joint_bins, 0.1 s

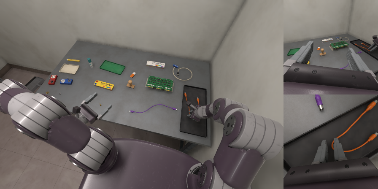R joints 10 45 77 36 -108 -14 -155, 490 -208 32, 32 18 -93, 93 -27 27, 20. L joints 76 45 44 110 -97 -83 150, 318 314 278, 92 -38 -7, -39 -90 -19, 94. Torso joints 857. Base. Camera 9 19 919, 53 13 -84, 25 -97 0

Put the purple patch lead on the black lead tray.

130 122 128 134 125 125 128 55 128 128 128 128 128 128 128 255 128 128 128 128
